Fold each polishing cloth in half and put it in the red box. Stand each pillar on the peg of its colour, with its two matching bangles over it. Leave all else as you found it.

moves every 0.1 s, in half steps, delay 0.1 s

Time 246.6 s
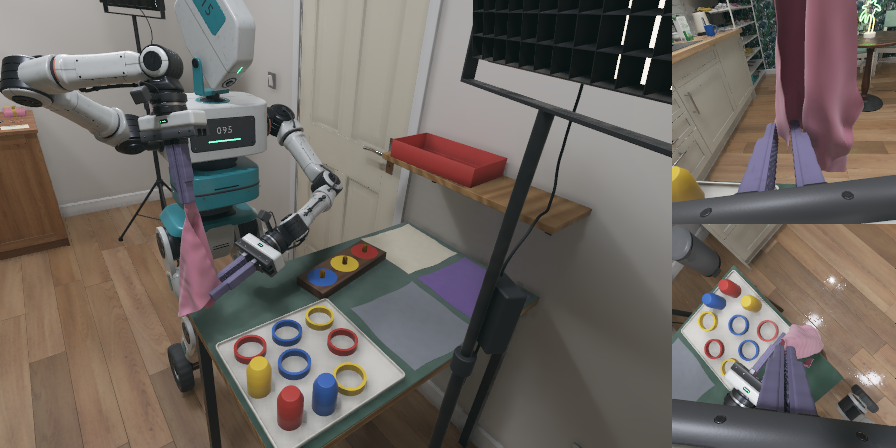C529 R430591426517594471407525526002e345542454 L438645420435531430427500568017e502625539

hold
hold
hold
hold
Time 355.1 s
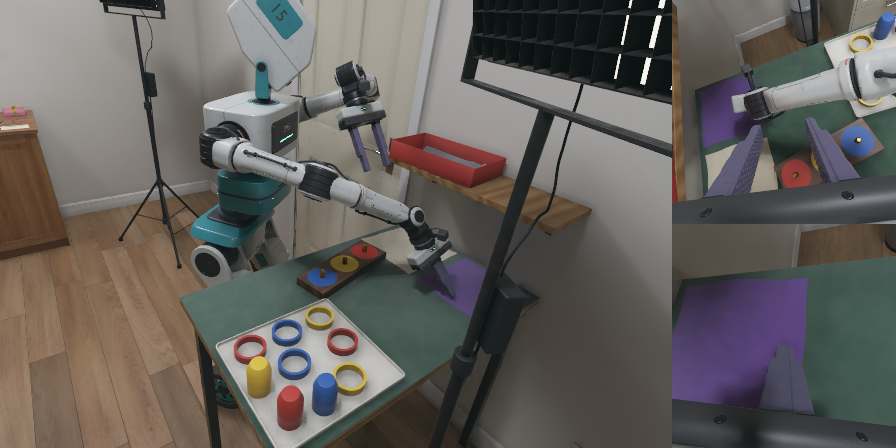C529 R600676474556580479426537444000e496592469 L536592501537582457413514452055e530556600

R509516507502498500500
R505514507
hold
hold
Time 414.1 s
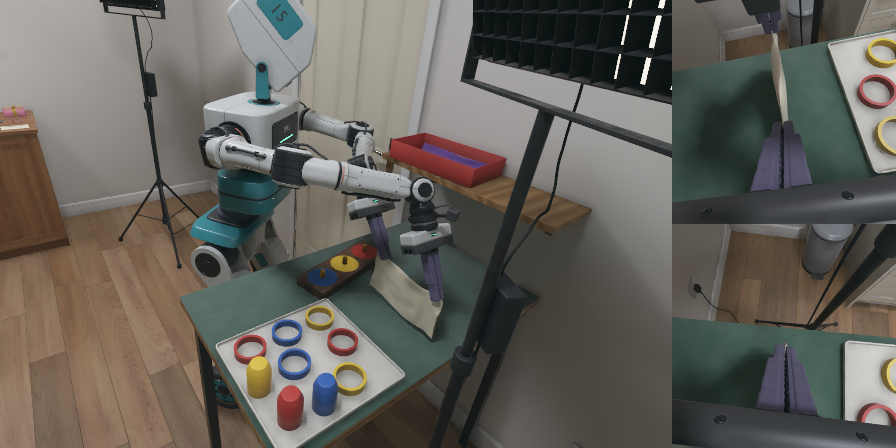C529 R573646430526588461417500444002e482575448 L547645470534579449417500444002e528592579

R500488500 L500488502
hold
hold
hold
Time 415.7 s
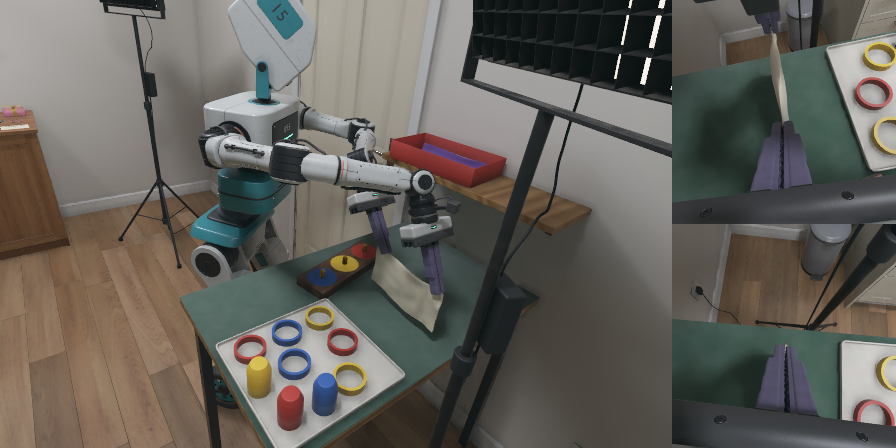C529 R572641431527588461417501445002e481573447 L546640471534579449416501445002e529589580

R476430522505508492500e471460485 L487430527507506493500
R474424524505508492500 L487424529507508493500
R474424524505508494500 L485424531507508493500
R474424524505508494500 L485426529507508493500
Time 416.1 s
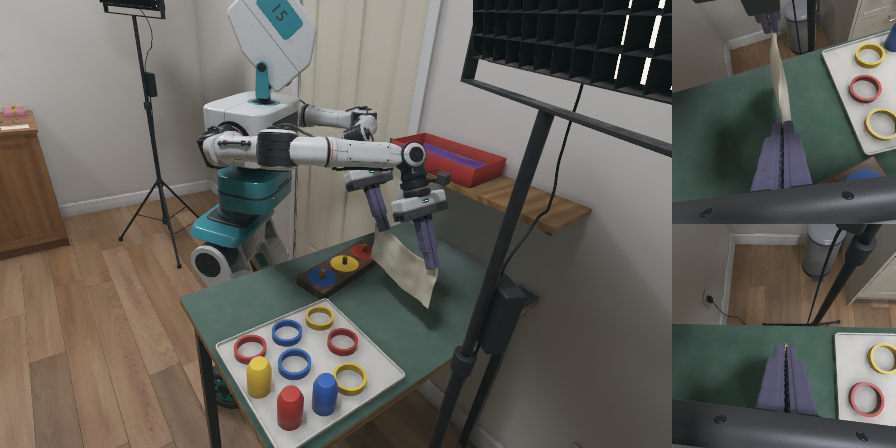C529 R567625436530588463414508450002e474565444 L543625477536579450414507450002e531580584

R474424522505508492500 L485424527507508493500
R472424517505508492500 L484422523505508492500
R471422513505510492500 L482422518505508492500e491450507
R469422507505510492500 L481424512505508492500e488448503
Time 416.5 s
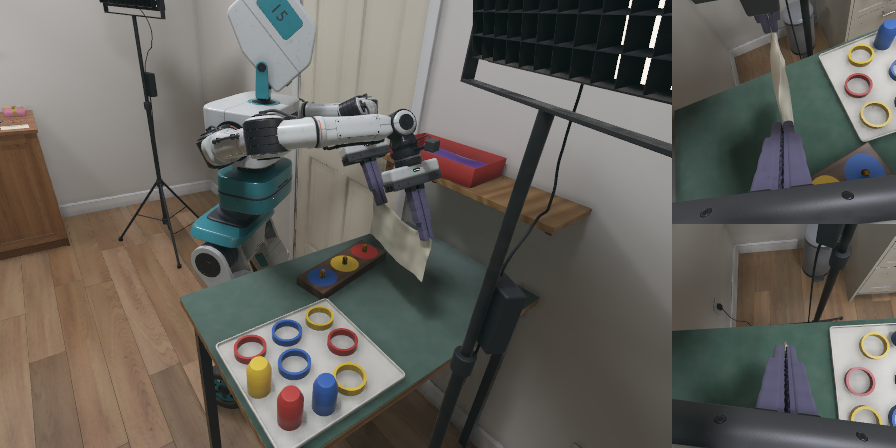C529 R561608440533587464412515455002e468558442 L540608482537579451411514456002e531571588

R468424503505508492500 L481424508505508492500
R466424501505508492500 L479424506505508492500
R466424499503508492500 L479424506505508492500
R468422501503508492500e472470503 L479424506505508490500
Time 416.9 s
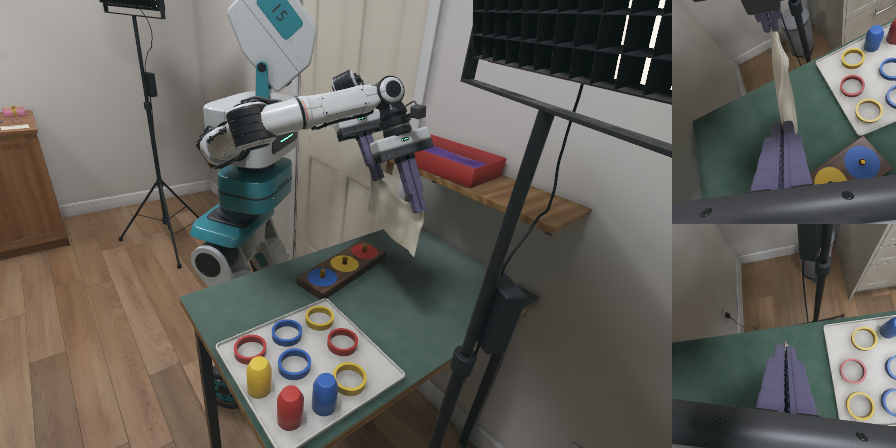C529 R554591441537586464410522462002e461552440 L535591484539578451410521462002e528560588

R468424501503508492500 L478424504505508490500
R466424499503510492500 L478422504505508492500
R468426499505508492500 L480426504505508492500
R476442500503506494500 L484442504503506492500e476462498
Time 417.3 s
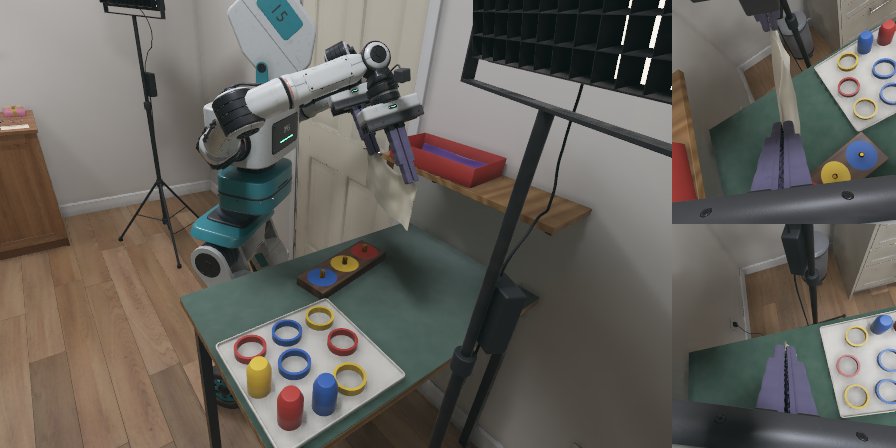C529 R546574441540584464410529468002e455547441 L530574486541577452409528468002e522551586

R482460500502504496500 L490460503501504494500
R492480501 L498480502
R500494500500502500500
hold
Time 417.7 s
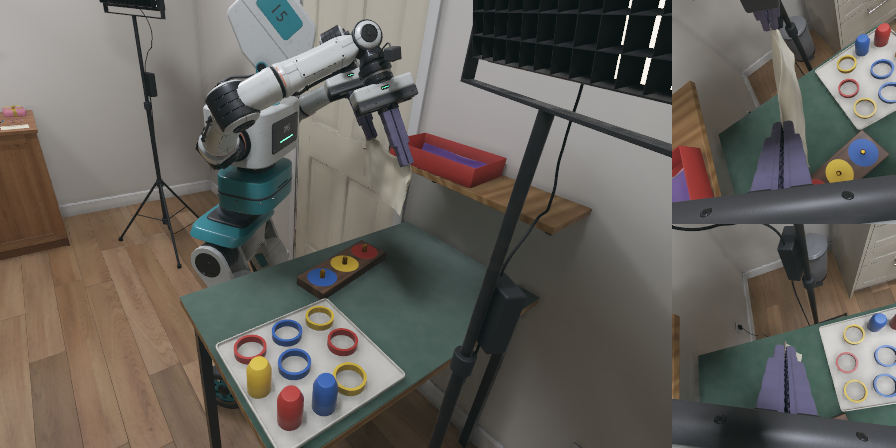C529 R543567441541584464410531471002e453544442 L528567486542576451410531471002e519546585

R500502500 L500500500
hold
hold
hold
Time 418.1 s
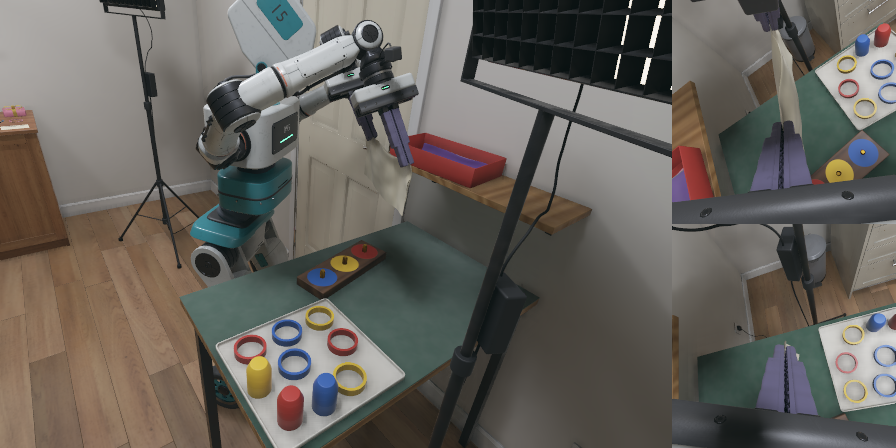C529 R543567441540584464409531471002e453544442 L528567486542576451410531471002e519546585

hold
B500500504
B500500515
B500500531
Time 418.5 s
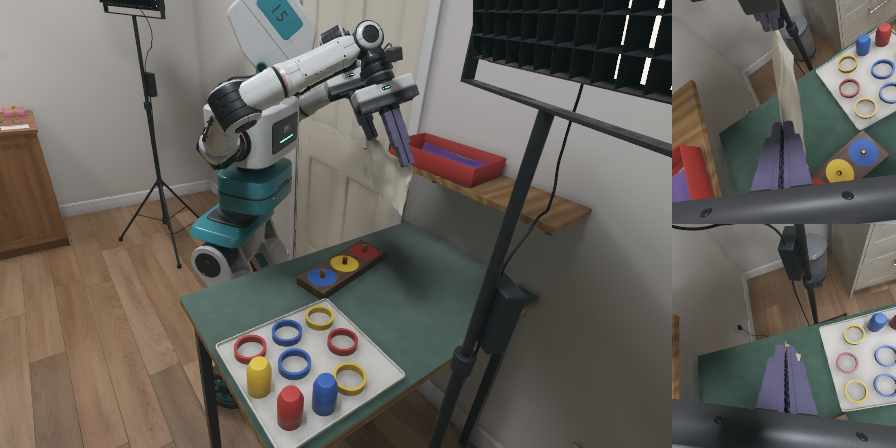C529 R544567442541584464410531470002e453544442 L529567487543576452410531470002e519546586

R504498504 B500500546
L502500504 B500500557
R502500502 L502500504 B500500565
B500500568
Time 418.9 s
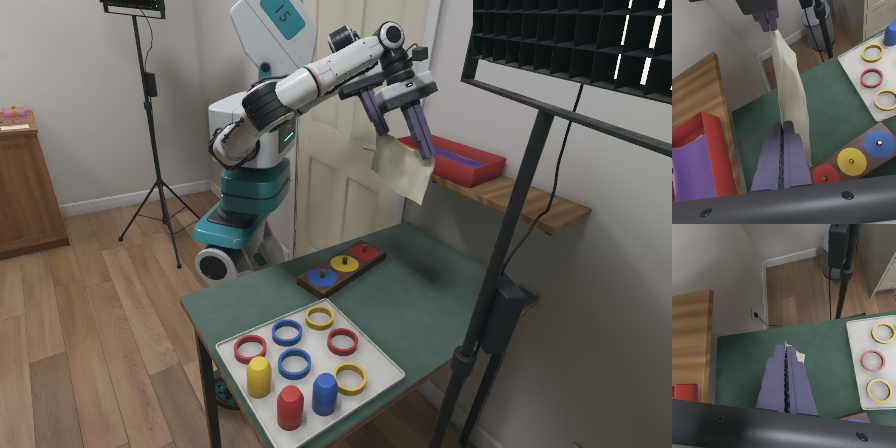C529 R561567461545584470415531457002e469544446 L539567503549576458415531457002e515546597

R500500500 B500500566
R500500500500498498500 L500500500502498500500 B500500561
B500500552
B500500539
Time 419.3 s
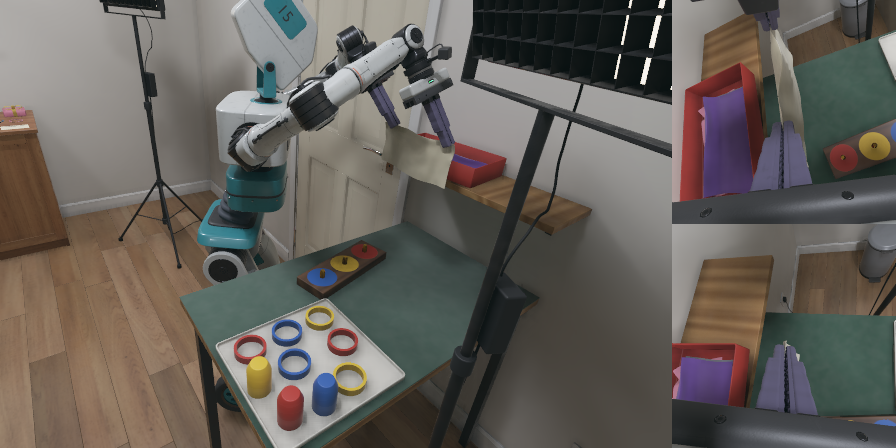C529 R579567488551584480426531441002e491544456 L549567525556577469425531441002e506546613

R498500498 L500500498500500500500 B500500523
hold
R498498496 L498500496
L498500496
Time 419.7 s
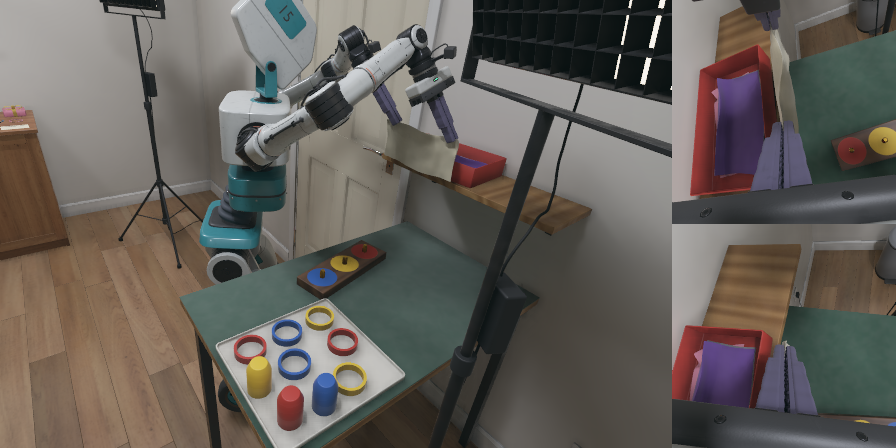C529 R582567497552584483429531437002e499544460 L551567532558577473429531437002e502545619

R500500500
hold
hold
hold
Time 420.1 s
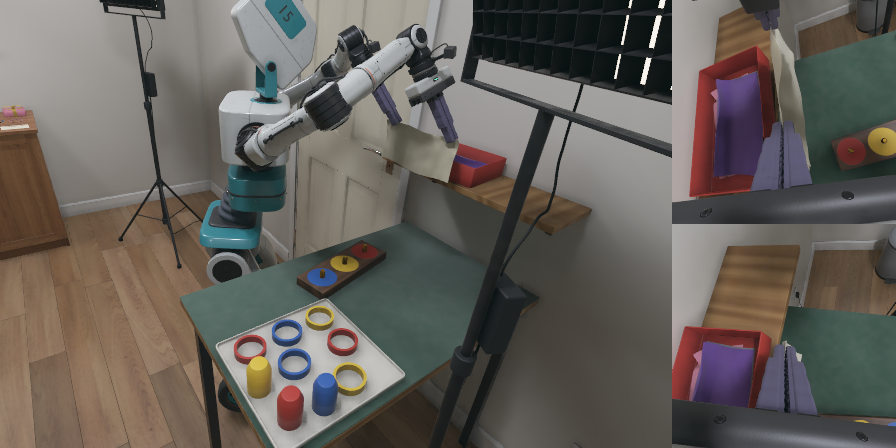C529 R582567496552584483429532437002e499544460 L551567532558577473429531437002e502545618

hold
hold
R509500507 L509500509
R521500516 L521500516
